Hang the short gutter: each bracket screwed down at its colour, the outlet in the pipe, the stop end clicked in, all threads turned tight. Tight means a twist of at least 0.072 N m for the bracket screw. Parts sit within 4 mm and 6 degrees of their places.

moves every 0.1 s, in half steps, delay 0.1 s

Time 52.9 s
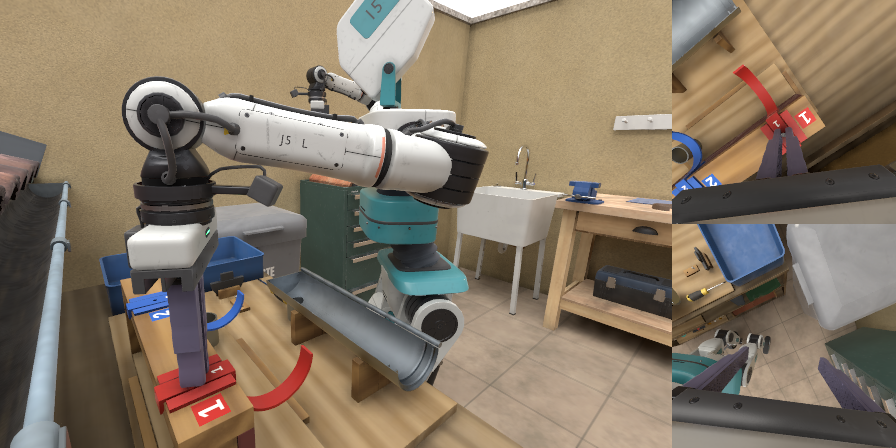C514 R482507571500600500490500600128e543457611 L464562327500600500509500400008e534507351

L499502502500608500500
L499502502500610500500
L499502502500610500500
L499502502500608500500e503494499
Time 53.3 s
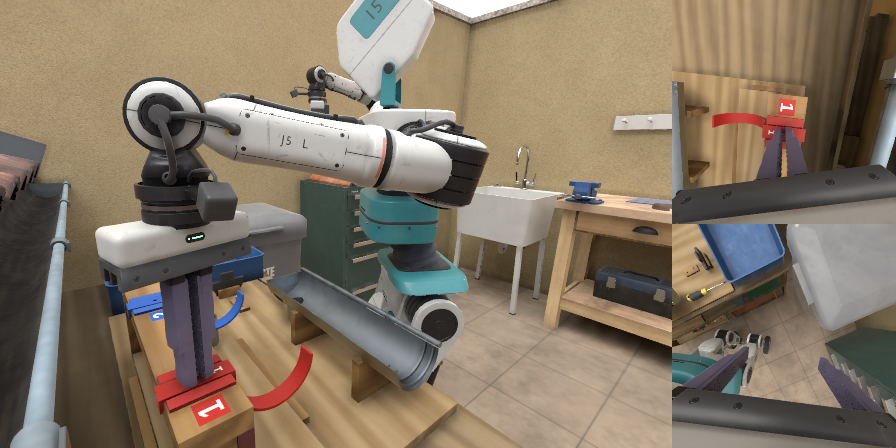C514 R482507571500600500490500600128e543457611 L464562327499600500432499427008e534507351

L499502502500608500500
L500502500500608500500
L500502500500608500500
L500502500500608500500
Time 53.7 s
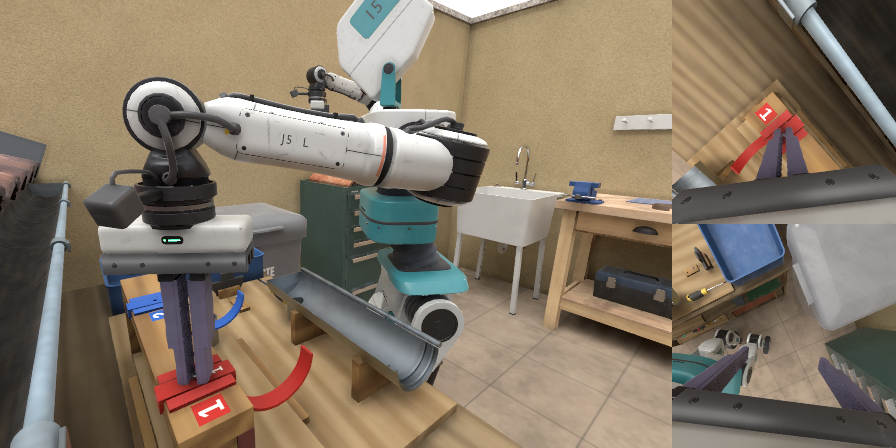C514 R482507571500600500490500600128e543457611 L464562327500600500400500501008e535506351

L500502500500608500500
L500502500500610500500
L500502500500602500507
L500502500500562500500
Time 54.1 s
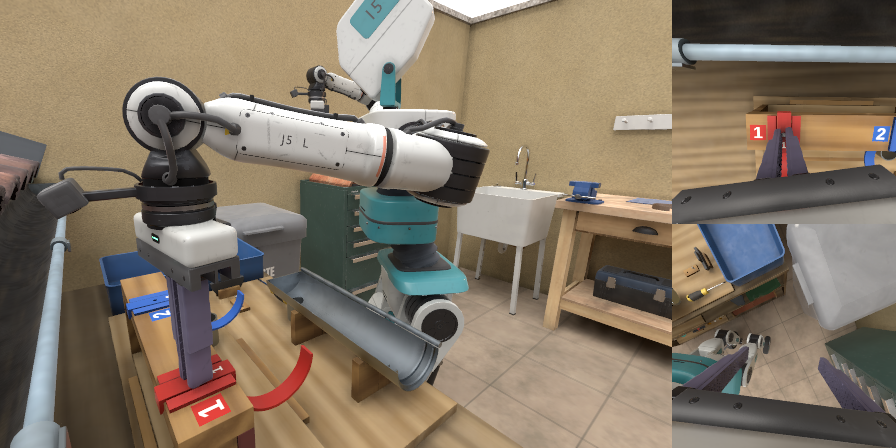C514 R482507571500600500490500600128e543457611 L464562327500600500433500574008e535506351

hold
L499500502501502498500
hold
L500500500500500500500
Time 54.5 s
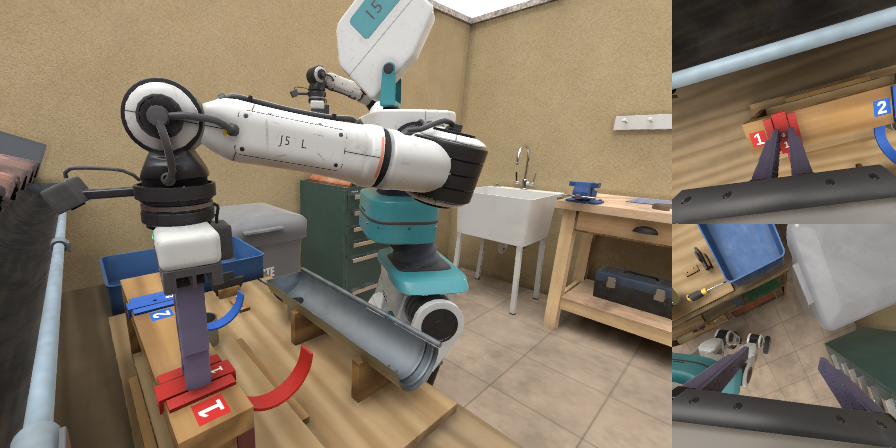C514 R482507571500600500490500600128e543457611 L464562327500600500447500585015e534506351

hold
hold
hold
L498500499500450500500
L498500499500400500500e504494500
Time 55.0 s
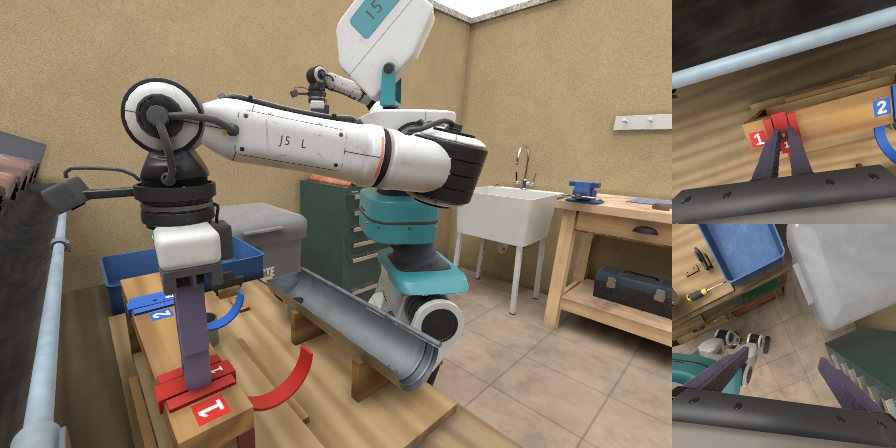C514 R482507571500600500490500600128e543457611 L464562327500600500448500585015e534506351

L500500500500386500500
L501500498498384499500
L500502500498384499500
L498500499500384500500
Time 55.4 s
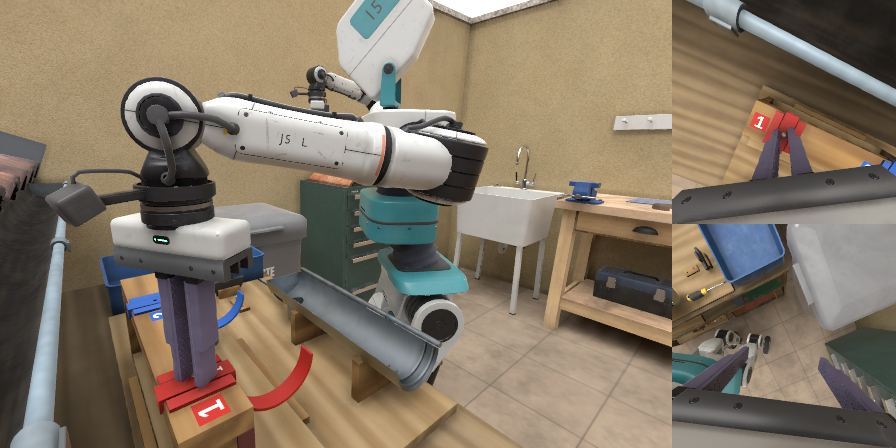C514 R482507571500600500490500600128e543457611 L464562327500600500402500520015e534506351

L501500498500384500500
L500500500500384500500
L500500500500382500500
L500500500500382500500
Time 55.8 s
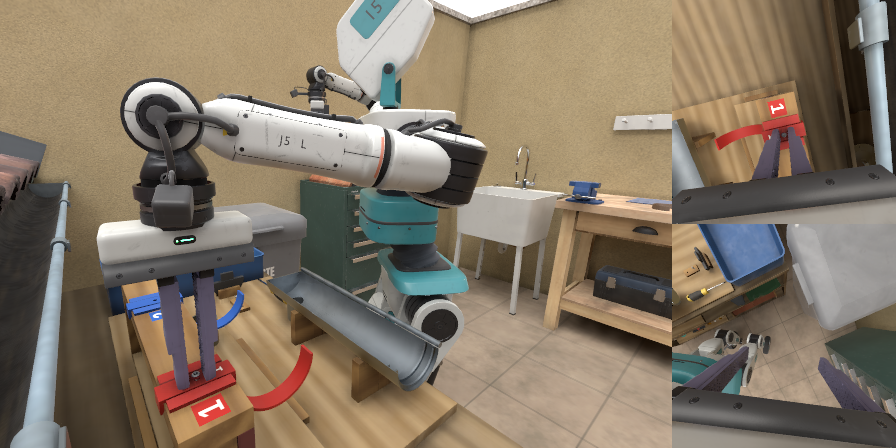C514 R482507571500600500490500600128e543457611 L464562327500600500431500428015e534507351

L500500500500384500500e503494499
L500500500500384500500
L500500500500384500500
L500502500500384500500
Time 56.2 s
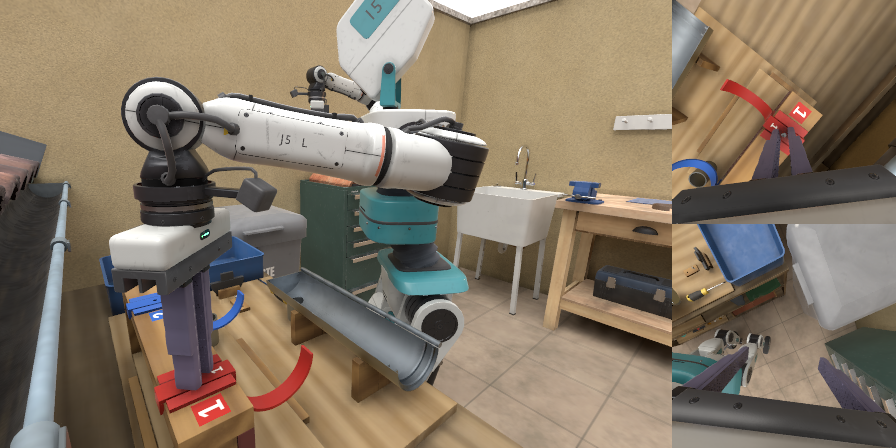C514 R482507571500600500490500600128e543457611 L464562326500600500502500400015e534506351

L500500500500384500500
L500500500500384500500
L500500500500384500500
L500500500500384500500
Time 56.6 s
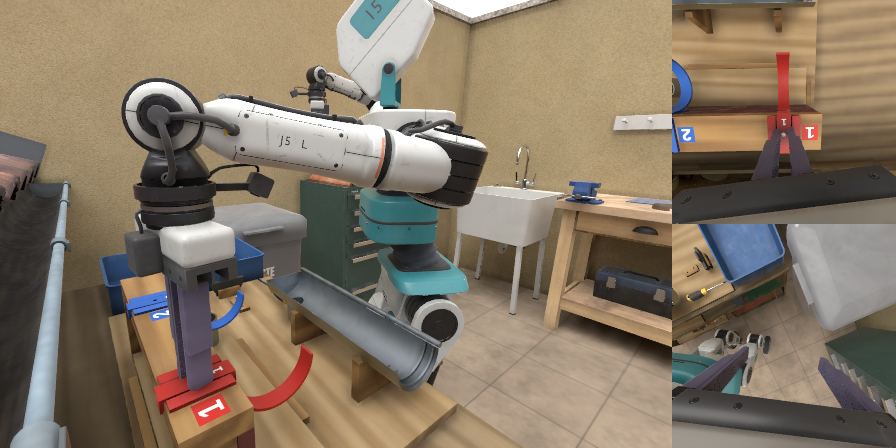C514 R482507571500600500490500600128e543457611 L464562327500600500585500448015e534507351

L500500500500384500500
L500500500500384500500e504494500
L502500501500384500500
L500500500500392500493
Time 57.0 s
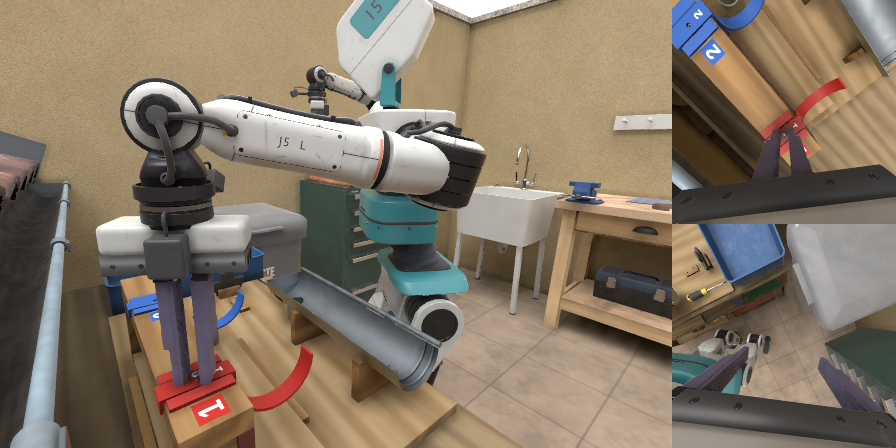C514 R482507571500600500490500600128e543457611 L464563327500600500597500523015e534507351

L500500500502434501500
L500500500500478500500
L500500500500496500500
hold
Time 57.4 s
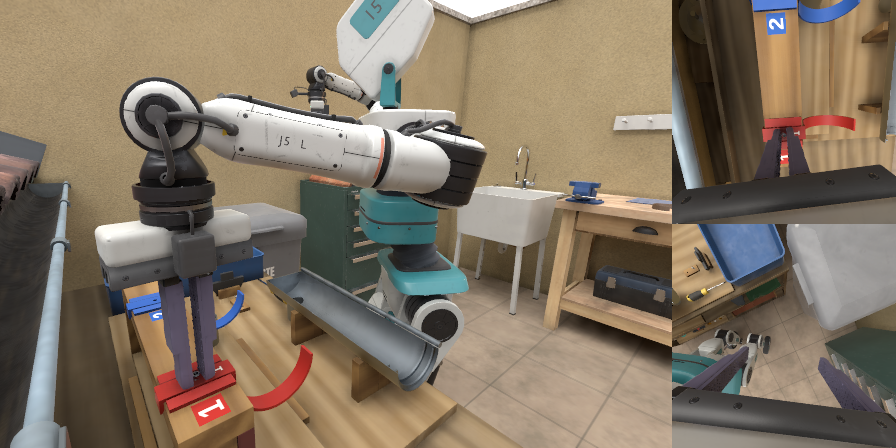C514 R482507571500600500490500600128e543457611 L464562327500600500573500569008e534507351

hold
L500500500499550502500
L500500500499600502500
L500500500500616500500
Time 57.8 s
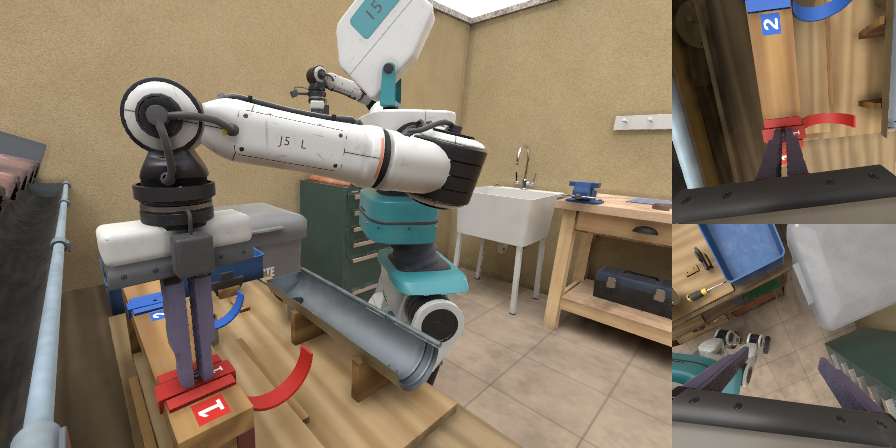C514 R482507571500600500490500600128e543457611 L464562327500600500582500557008e534507351

L500500500500616500500
L500500500500616500500
L500500500500616500500
L500500500500616500500
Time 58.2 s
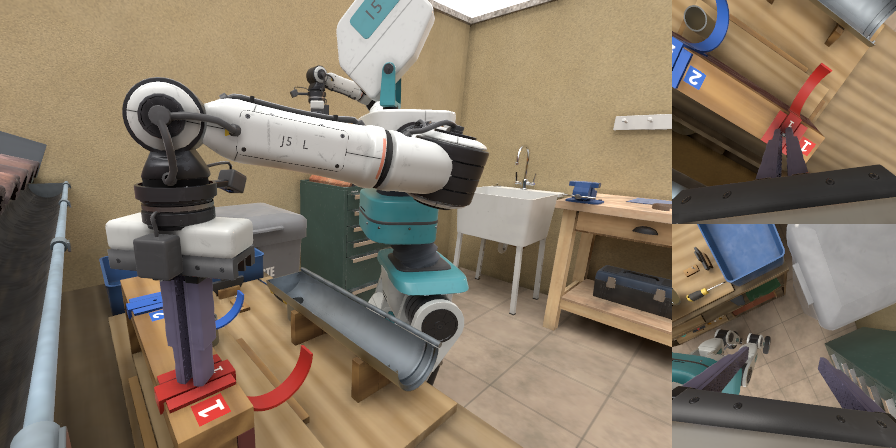C514 R482507571500600500490500600128e543457611 L464562327500600500596500472008e534507351

L500500500500616500500
L500500500500616500500e498496499
L500500500500616500500
L500500500500616500500
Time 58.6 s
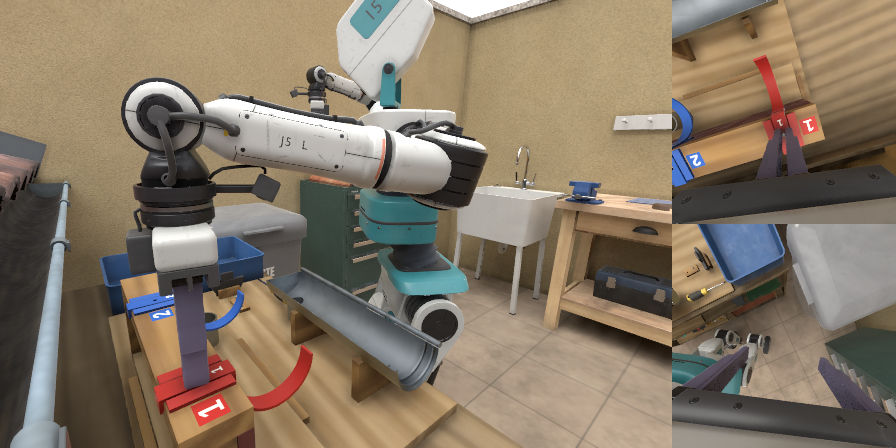C514 R482507571500600500490500600128e543457611 L464562327500600500538500408008e534507351

L500500500500616500500
L499500502500616500500
L499500502500616500500
L499500502500616500500e503492499
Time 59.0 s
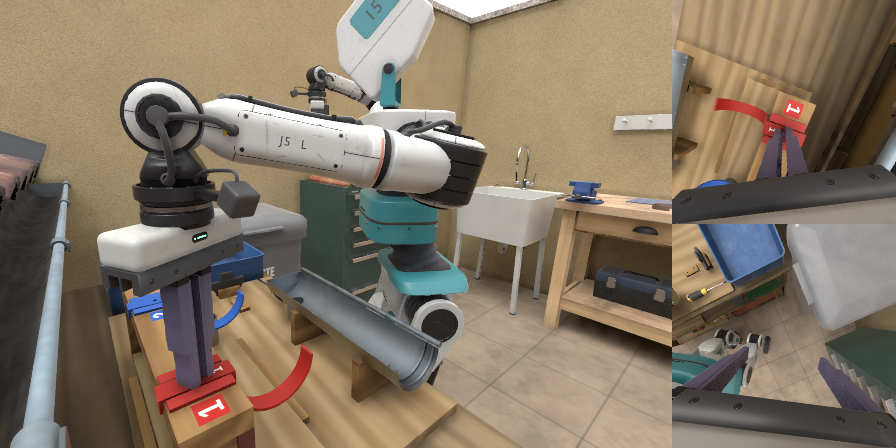C514 R482507571500600500490500600128e543457611 L464562327500600500443500418008e534507351

L499500502500618500500
L499500502500618500500
L499500502500616500500
L499500502502616501500
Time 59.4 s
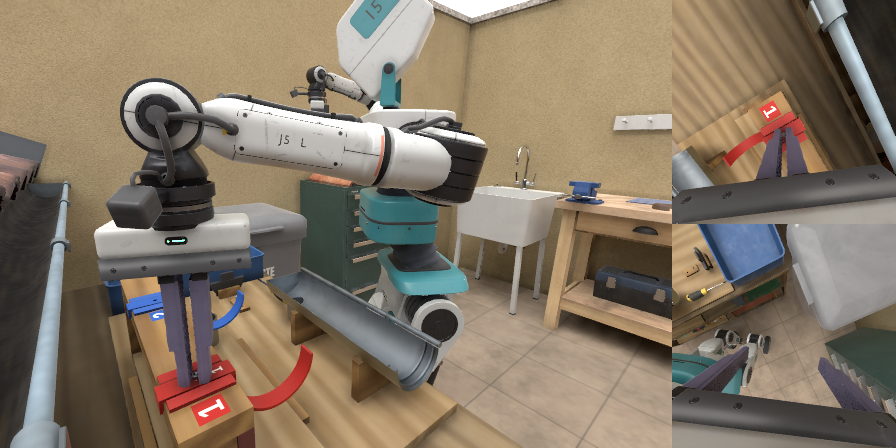C514 R482507571500600500491500600128e543457611 L464563326500600499400500494008e534506351

L499500502502616501500
L499500502500616500500
L499500502500608500507
L499500502502568501500
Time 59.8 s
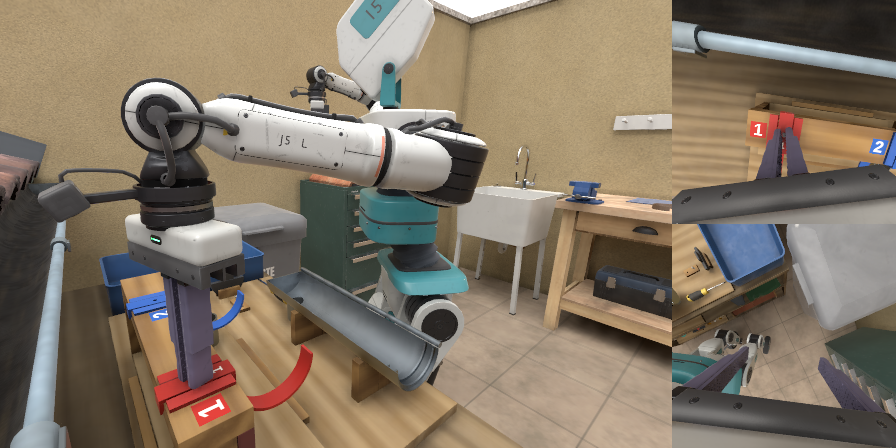C514 R482507571500600500490500600128e543457611 L464563326500600499432501573008e534506351

hold
L500500500500502500500
hold
hold
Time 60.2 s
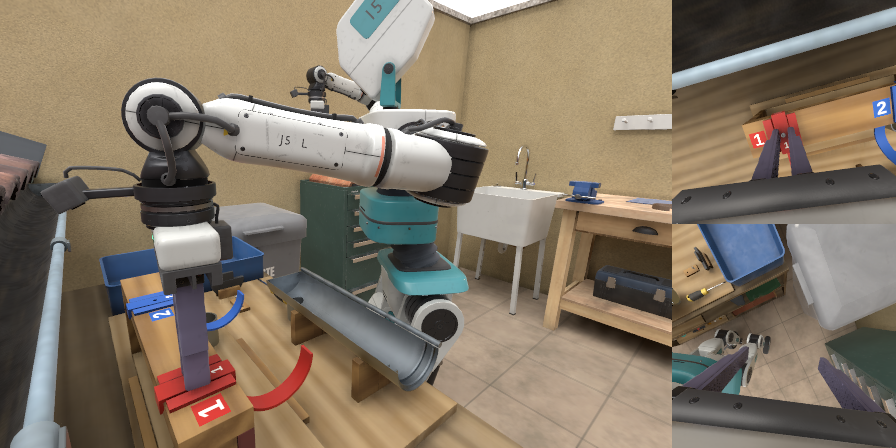C514 R482507571500600500490500600128e543457611 L464562327500600500447500585015e534506351

L500500500500450500500
L500500500500400500500
L500500500500386500500e503494499
L501500498500384500500
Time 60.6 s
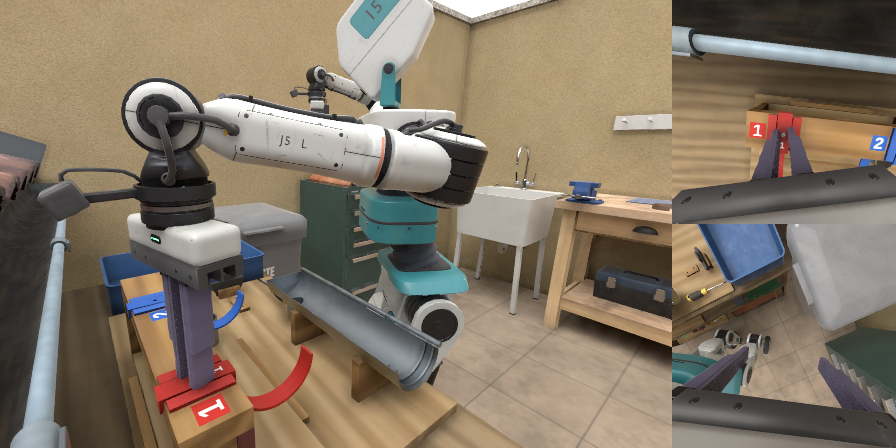C514 R482507571500600500490500600128e543457611 L464563327500600500414500551015e534507351

L501500498500384500500
L500502500500384500500
L500500500500384500500
L500500500500384500500
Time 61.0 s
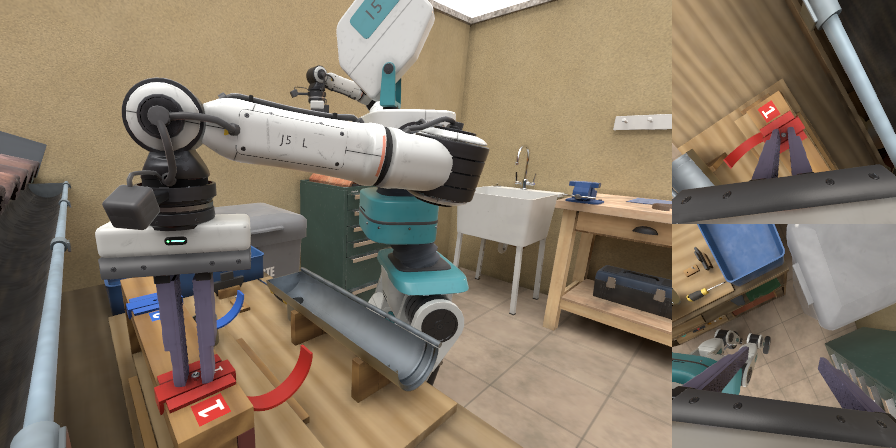C514 R482507571500600500490500600128e543457611 L464562327500600500406500465015e535506351

L500500500500384500500
L500500500500384500500
L500500500501384498500
L500500500501384498500
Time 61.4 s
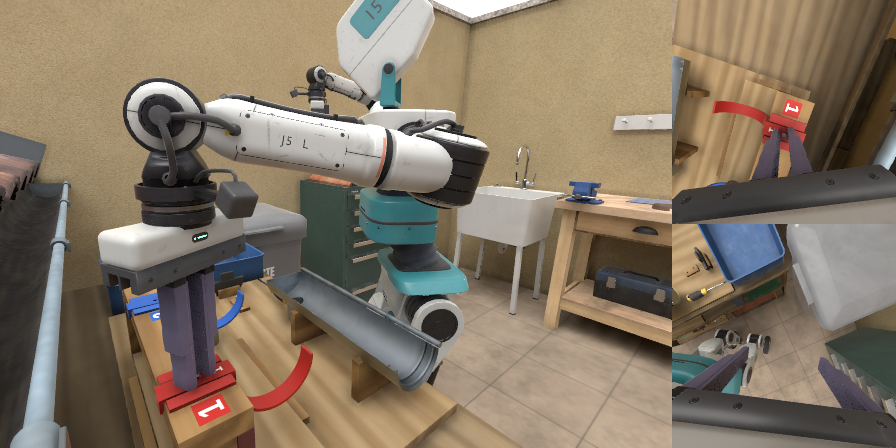C514 R482507571500600500490500600128e543457611 L464562327500600500469500405015e535507351

L500500500500384500500e503494499
L500500500500384500500
L502500501500384500500
L500502500500384500500
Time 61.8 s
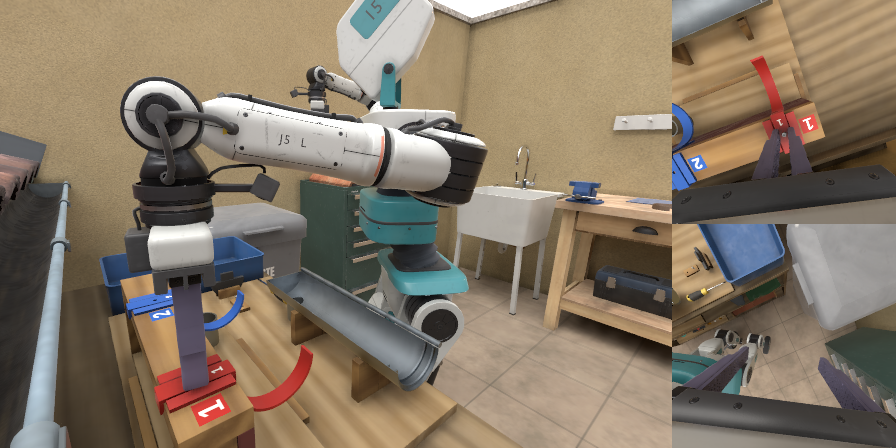C514 R482507571500600500490500600128e543457611 L464562327500600500554500416015e534506351

L500500500500384500500
L500500500500384500500
L500500500500384500500
L500500500500384500500
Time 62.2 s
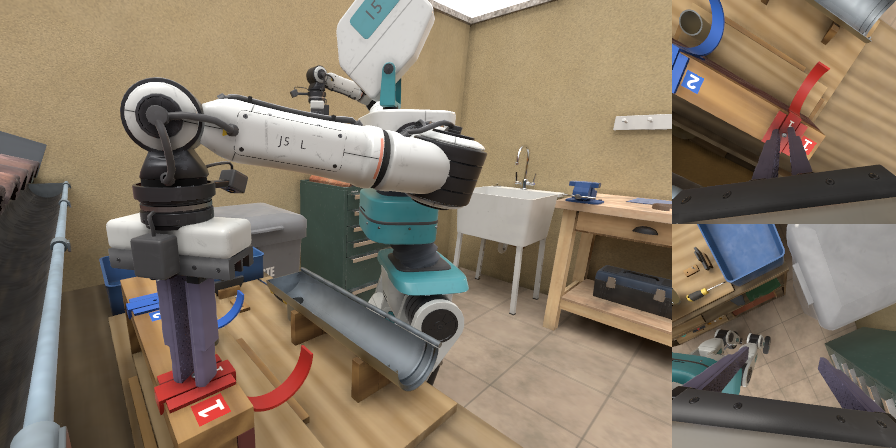C514 R482507571500600500490500600128e543457611 L464562327500600500600500501015e534507351

L500500500500382500500
L500500500500382500500e503492499
L500500500500384500500
L501500498499392502493
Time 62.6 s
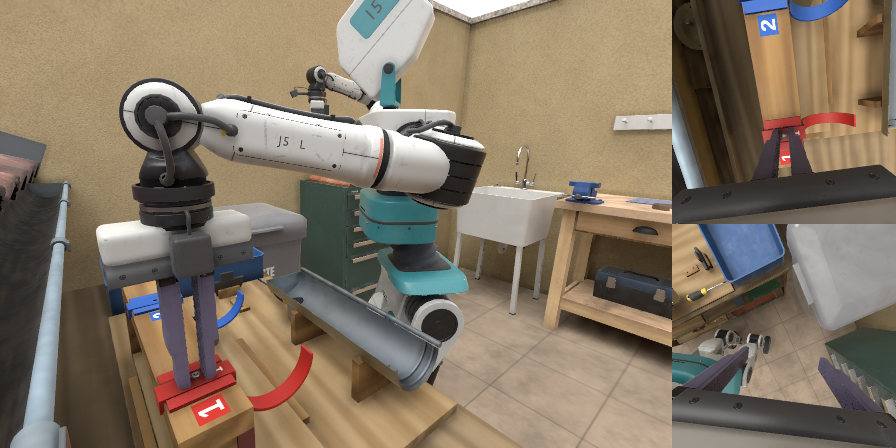C514 R482507571500600500490500600128e543456611 L464562327500600500570500571015e534507351

L500502500500434500500
L500500500500478500500
hold
hold
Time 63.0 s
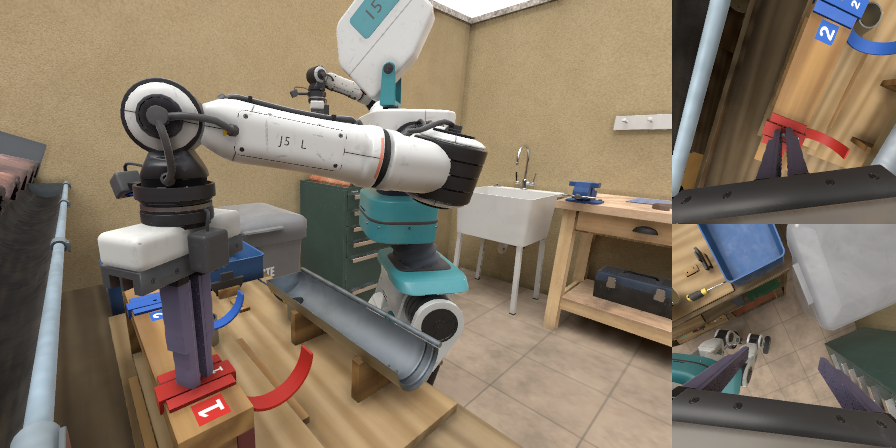C514 R482507571500600500490500600128e543456611 L464563327500600500536500593008e534507351

hold
L500500500500550500500
L500500500500600500500
L500500500500614500500
L500500500500616500500
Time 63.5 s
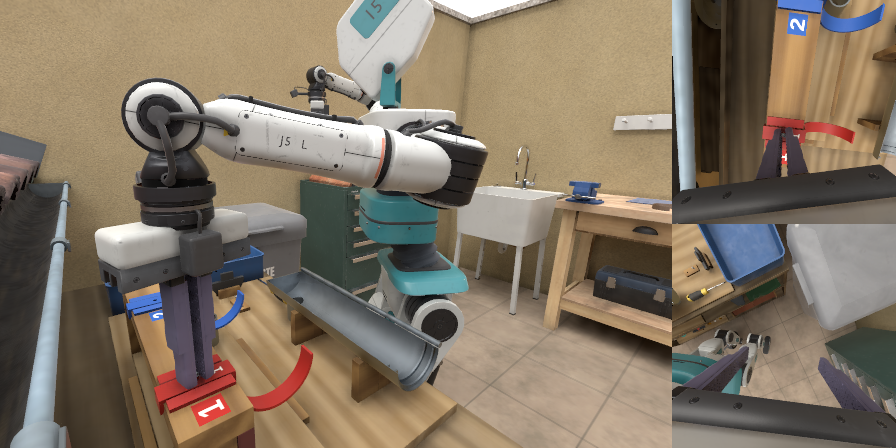C514 R482507571500600500490500600128e543456611 L464563327500600500568500574008e534507351

L500500500500616500500
L500500500500616500500
L500500500500616500500
L500500500500616500500
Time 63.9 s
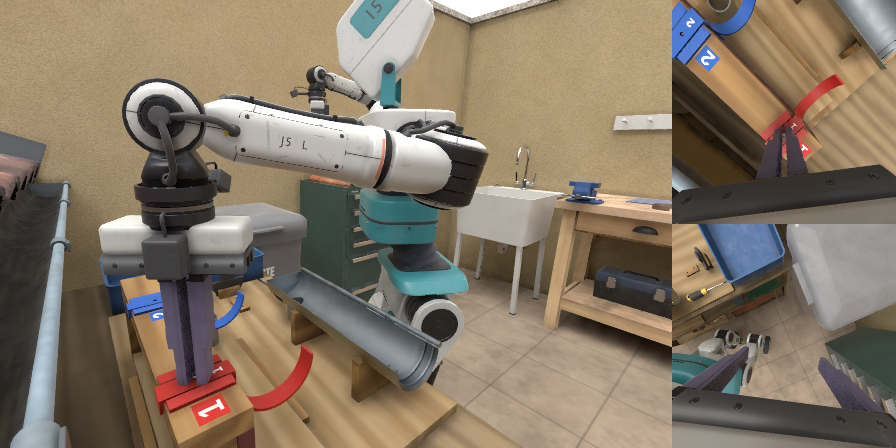C514 R482507571500600500490500600128e543456611 L464563327500600500598500483008e534507351

L500500500500616500500
L498500499500618500500
L498500499500618500500e498494499
L498500499500616500500
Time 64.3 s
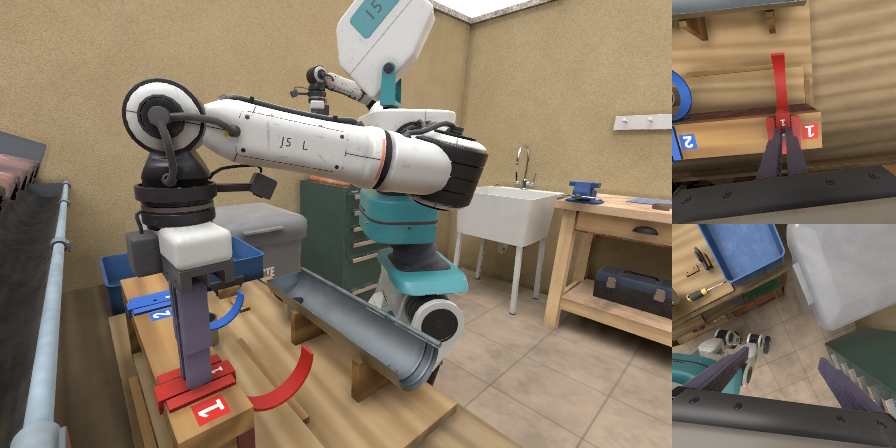C514 R482507571500600500490500600128e543456611 L464563327500600500557500418008e534507351

L498500499500616500500
L497500501500616500500
L497500501499616502500
L497500501499616502500
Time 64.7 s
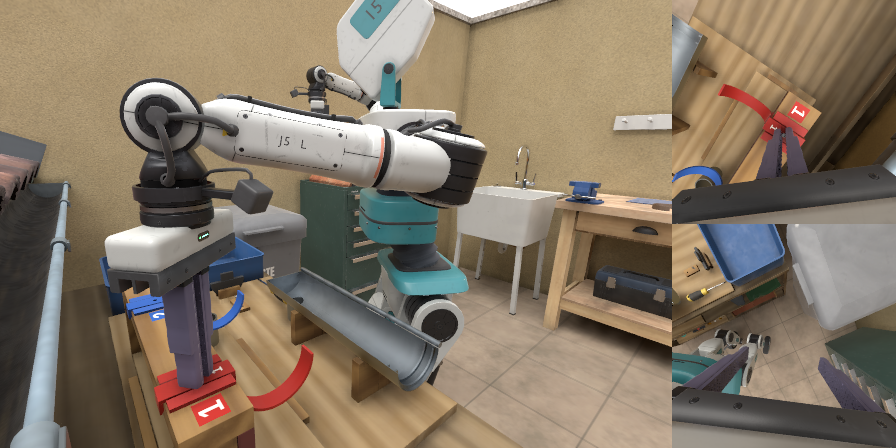C514 R482507571500600500490500600128e543457611 L464563326500600500462500408008e534507351

L499500502500616500500
L499498502500616500500
L499498502500616500500
L499498502502618501500e501490498
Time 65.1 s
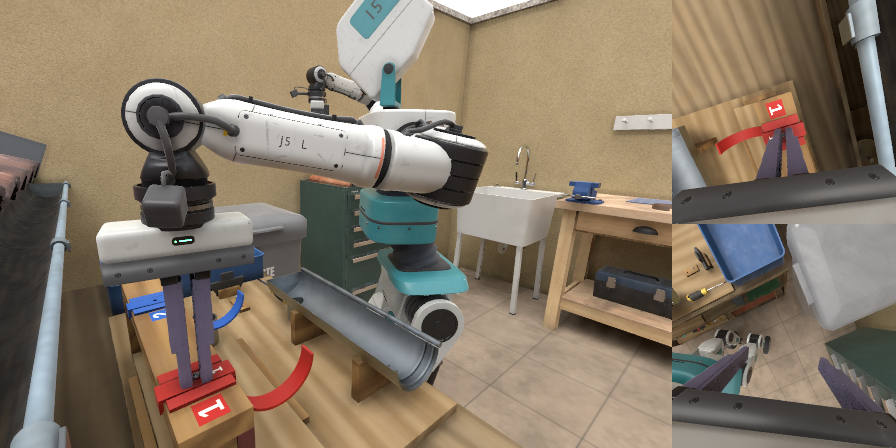C514 R482507571500600500490500600128e543457611 L464563326500600500408500461008e534507351

L499500502502618501500
L499498502500616500500
L499498502500616500500
L499498502500608500507
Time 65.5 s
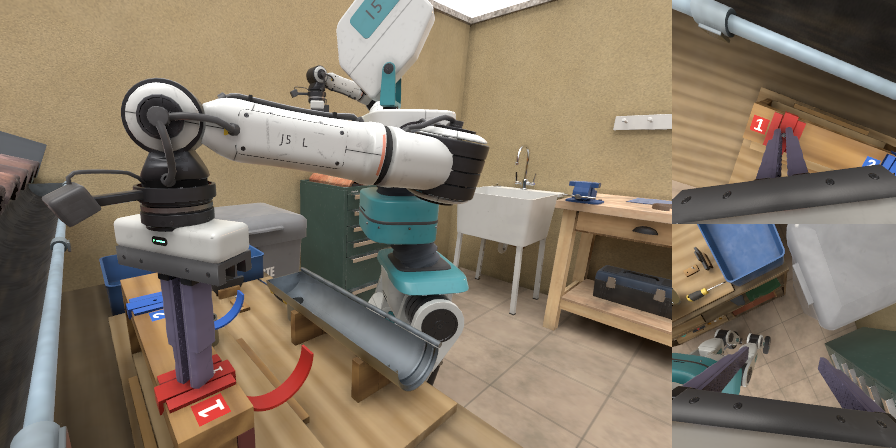C514 R482507571500600500491500600128e543457611 L464563326500600500412500548008e534506351

L499498502500566500500
L499498502500522500500
hold
L502500501
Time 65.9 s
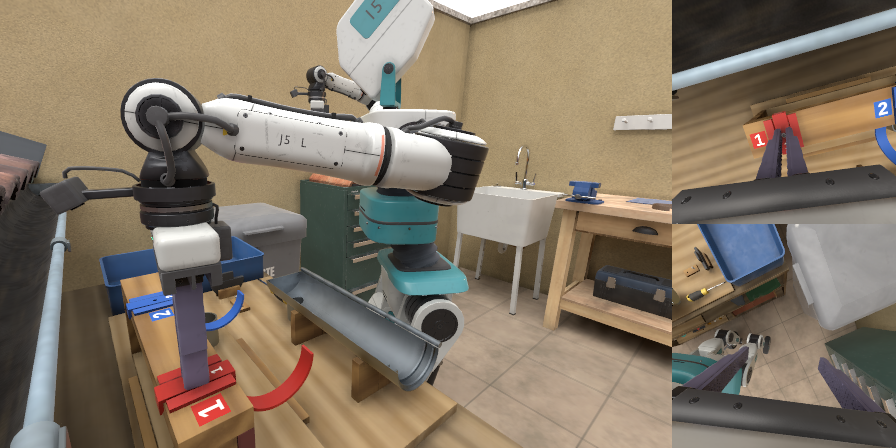C514 R482507571500600500490500600128e543457611 L464563327500600500448500585015e534506351

L501502498500500500500
L501500498
L500500500
hold
hold
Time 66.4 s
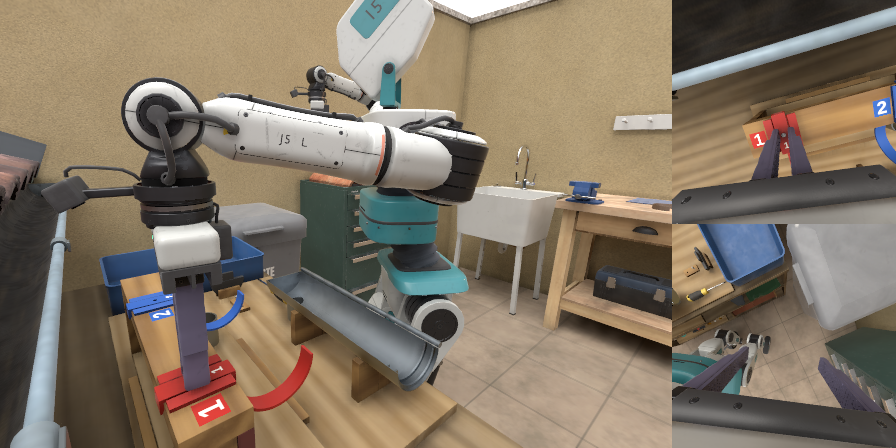C514 R482507571500600500490500600128e543457611 L464562327500600500448500585015e534506351

L500500500500450500500
L500500500500400500500
L500500500500386500500
L500500500500384500500
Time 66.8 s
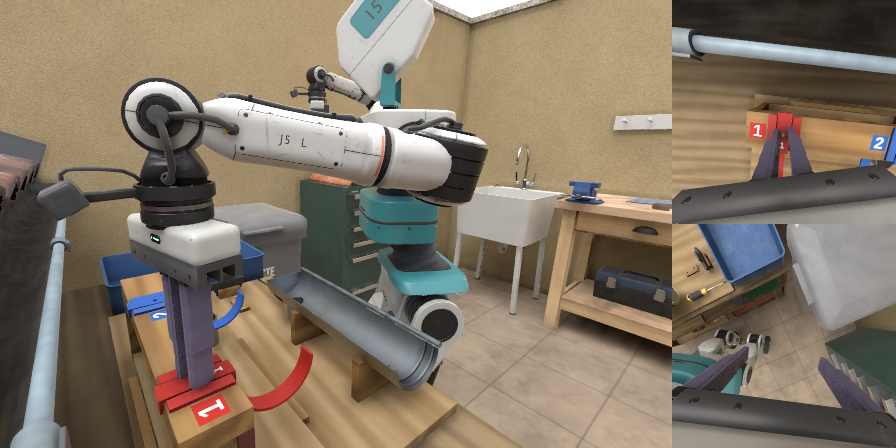C514 R482507571500600500490500600128e543457611 L464562327500600500414500551015e534506351

L500500500500384500500
L500500500500384500500
L500500500500384500500e503494499
L500500500500384500500
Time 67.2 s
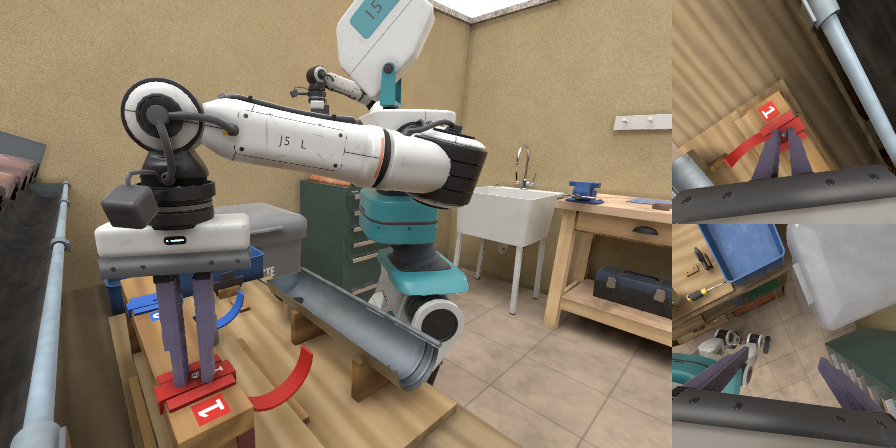C514 R482507571500600500490500600128e543457611 L464562327500600500406500465015e534507351

L501500498500384500500
L500502500500384500500
L500500500500384500500
L502500501500384500500
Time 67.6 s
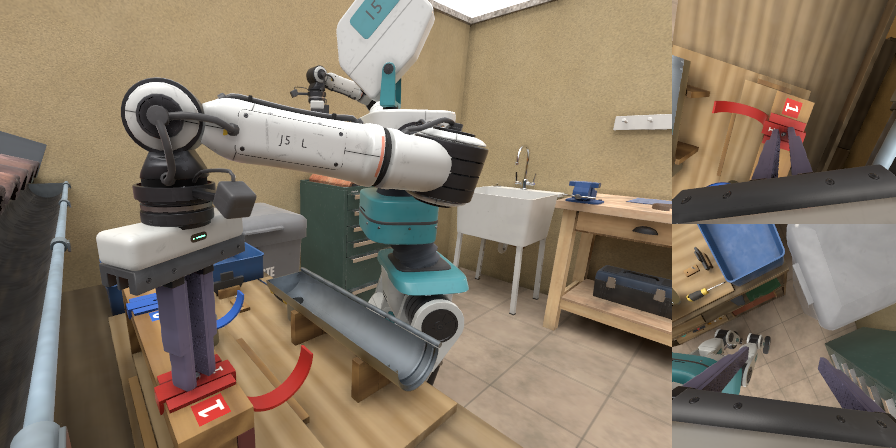C514 R482507571500600500490500600128e543457611 L464562327500600500468500405015e534506351

L500500500500384500500
L500500500500384500500
L500500500500384500500
L500500500500384500500
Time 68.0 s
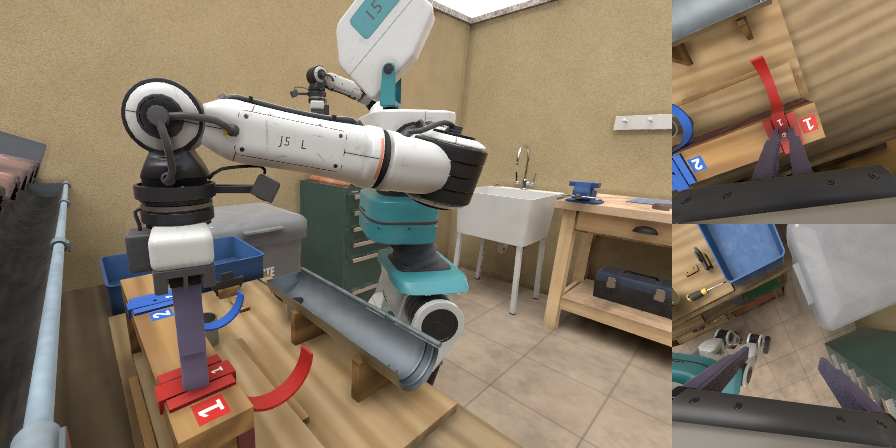C514 R482507571500600500490500600128e543457611 L464562327500600500554500416015e534507351

L500500500500382500500e504492500
L500500500500382500500
L500500500500384500500
L500502500502384501500
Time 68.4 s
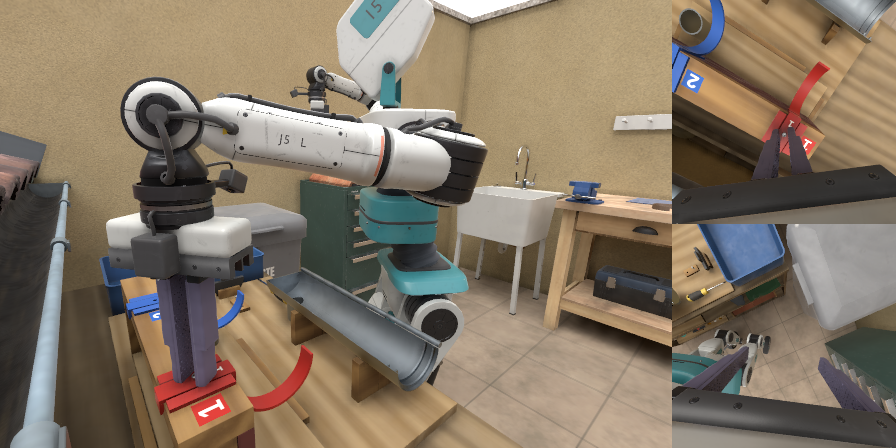C514 R482507571500600500491500600128e543456611 L464562327500600500599500490015e534506351

L500500500500384500500
L503500499500384500500
L500500500500384500500
L500500500500392500493
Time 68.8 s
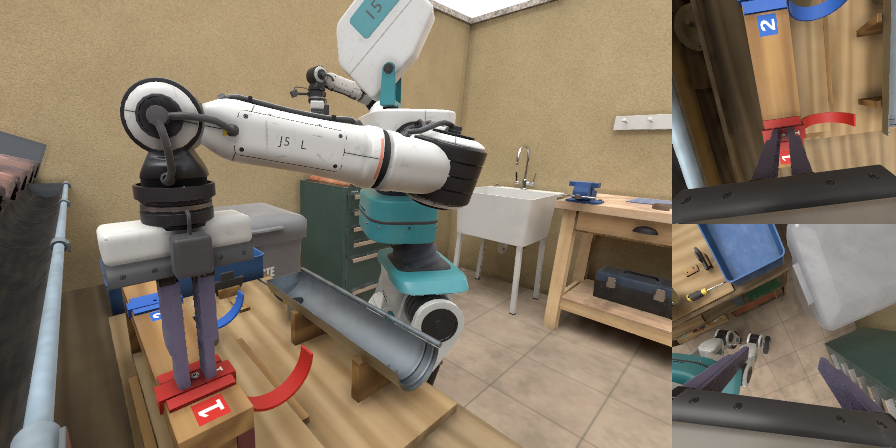C514 R482507571500600500490500600128e543456611 L464562327500600500570500571015e534507351

L500500500500434500500
L500500500500478500500
hold
hold
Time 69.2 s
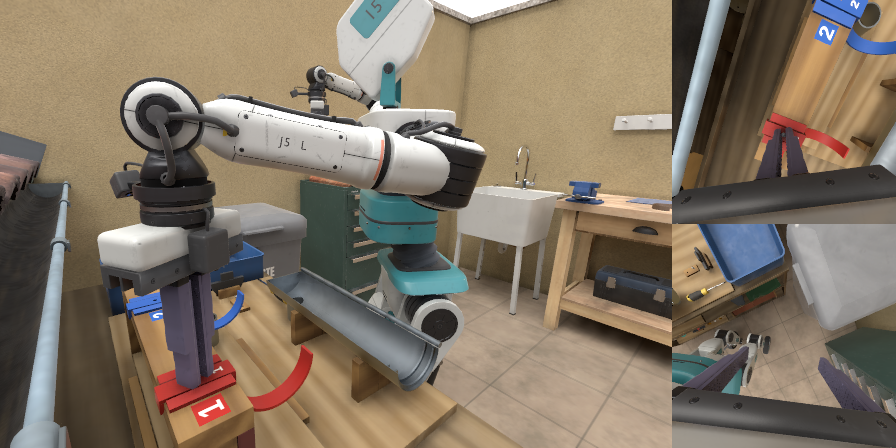C514 R482507571500600500490500600128e543456611 L464562327500600500536500593008e534507352

hold
L500500500500550500500
L500500500500598500500
L500500500500614500500
L500500500500616500500
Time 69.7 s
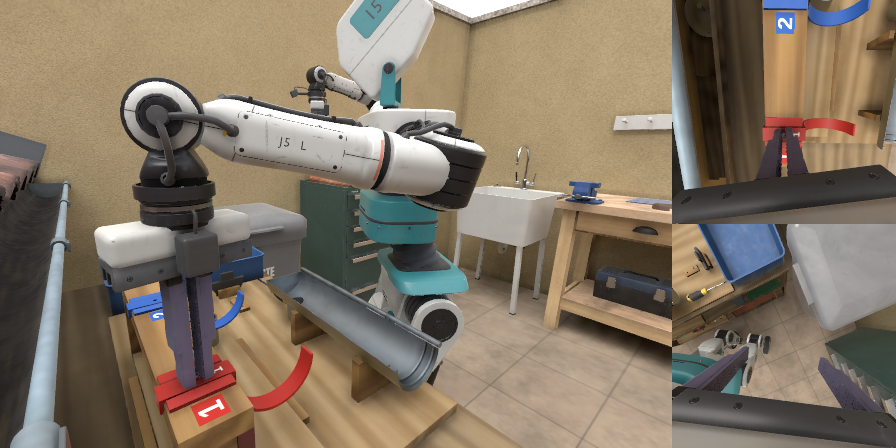C514 R482507571500600500490500600128e543456611 L464562327500600500575500566008e534507352

L500500500500616500500e503494499
L500500500500616500500
L500500500500616500500
L500500500500616500500
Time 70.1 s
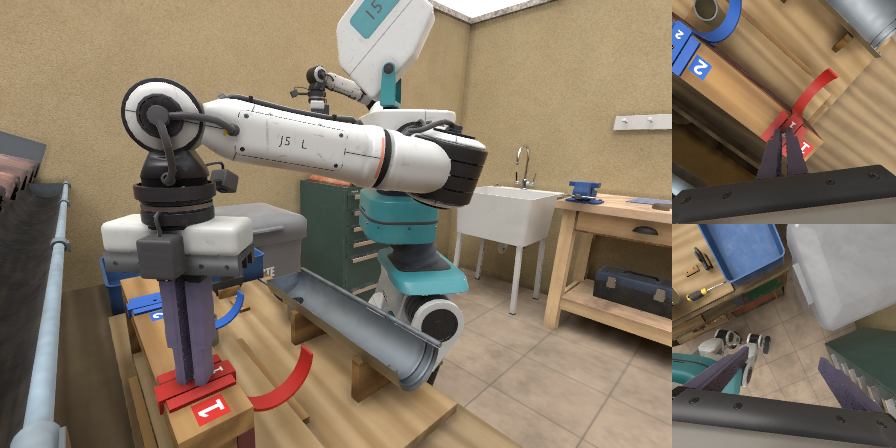C514 R482507571500600500490500600128e543457611 L464562327500600500598500483008e534507351

L500500500500616500500
L500500500500616500500
L500500500500616500500
L500500500500616500500
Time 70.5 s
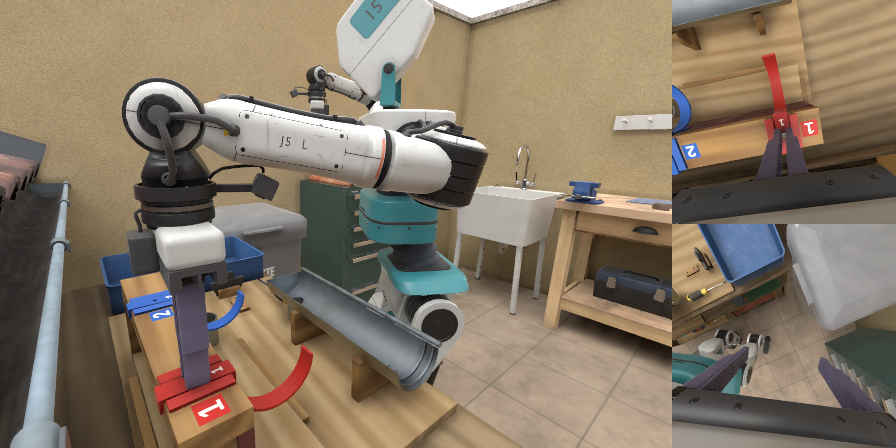C514 R482507571500600500490500600128e543457611 L464562327500600500548500412008e534507351

L500500500500616500500e503494499
L500500500500616500500
L499500502500616500500
L499500502500616500500
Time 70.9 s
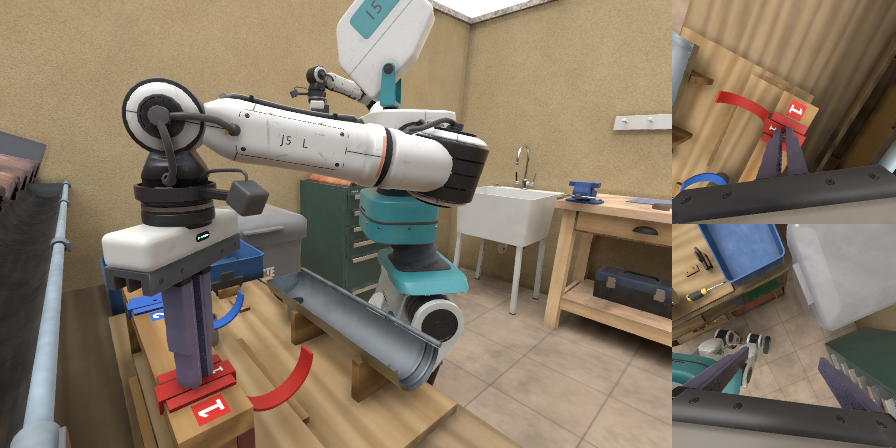C514 R482507571500600500490500600128e543457611 L464563327500600500452500412008e535506351

L499500502500618500500
L500500500500618500500
L500500500500616500500
L500500500500616500500
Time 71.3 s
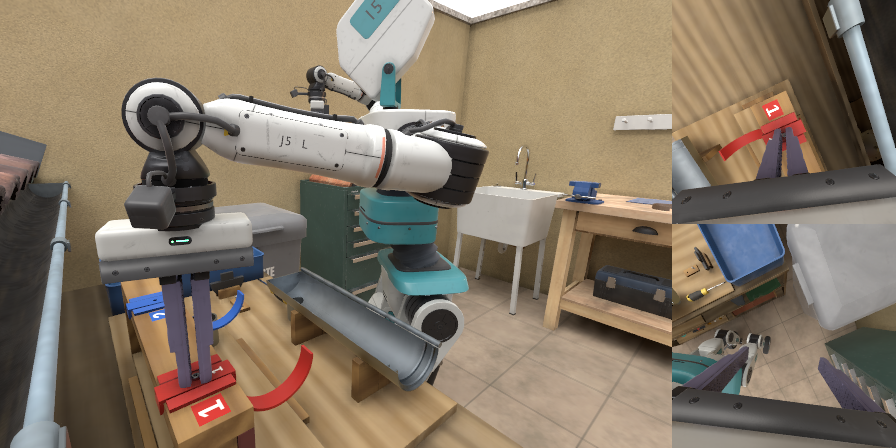C514 R482507571500600500490500600128e543457611 L464563327500600500402500483008e534507351

L499500502500616500500e501490498
L499500502500616500500
L500500500500616500500
L500500500500608500507
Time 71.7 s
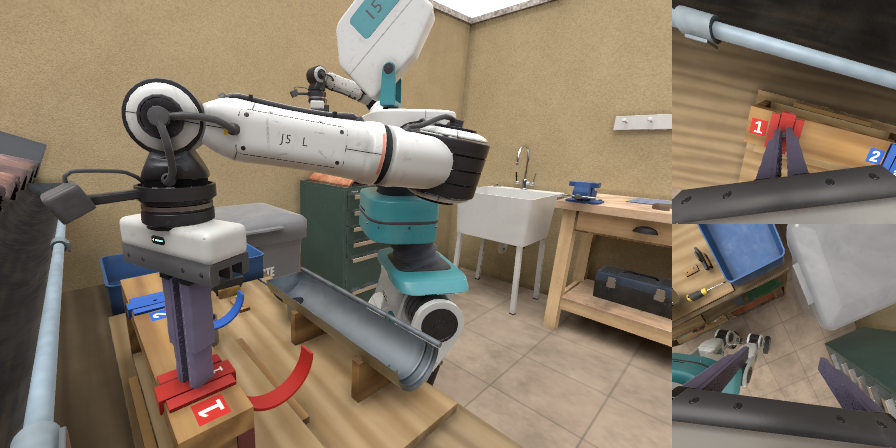C514 R482507571500600500490500600128e543456611 L464563327500600500418500557008e535505351

L500500500500566500500
L500500500500522500500
hold
L500500500
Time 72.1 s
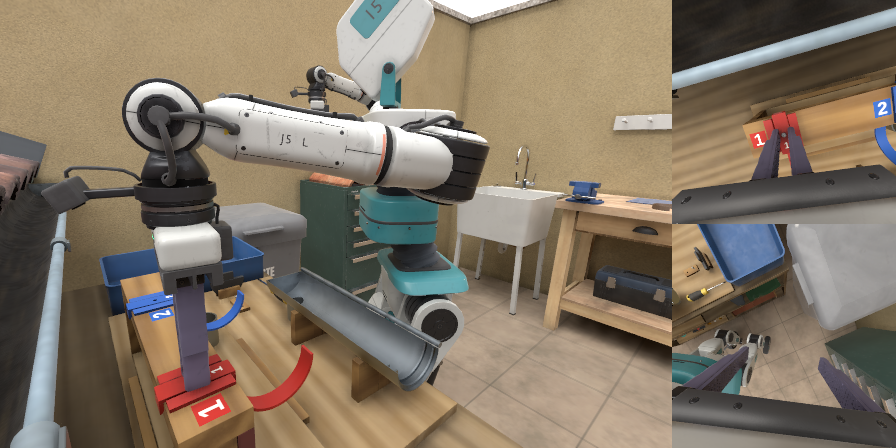C514 R482507571500600500490500600128e543457611 L464563327500600500447500585015e535506351

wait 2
L500500500500450500500
L500500500500402500500
L500500500500386500500
L500500500500384500500
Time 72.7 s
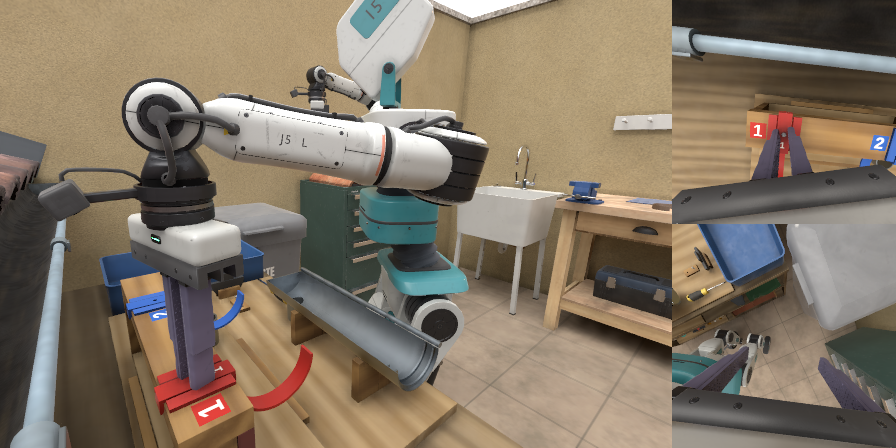C514 R482507571500600500490500600128e543457611 L464562327500600500409500541015e534506351

L500500500500384500500
L500500500500384500500
L500500500500384500500
L500500500500384500500
